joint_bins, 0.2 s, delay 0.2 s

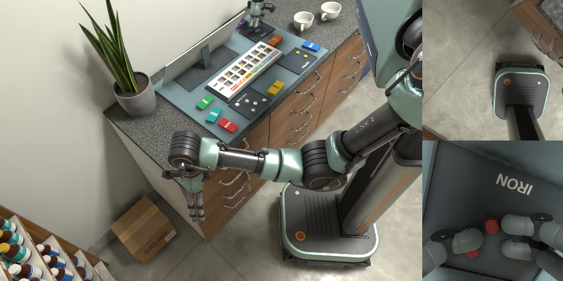R joints 6 50 50 57 -71 -101, 364 -646 23, 2 5 -100, 37 93 5, 15, tips 0 -17 130, 12 15 131, -12 15 131. L joints 21 1 87 1 -108 90, 522 241 124, 0 0 -100, 0 -100 0, 126, tips 0 75 145, 12 -74 147, -12 -74 147. Torso joints 932. Base. Camera 358 592 918, 16 -55 -82, -99 -9 -13

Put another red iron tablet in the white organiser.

128 128 128 128 128 128 15 128 127 128 128 129 128 128 129 128 128 128 128 128 128 128 255 128 128 128 128 128 128 128 128 128 128 128 128 128
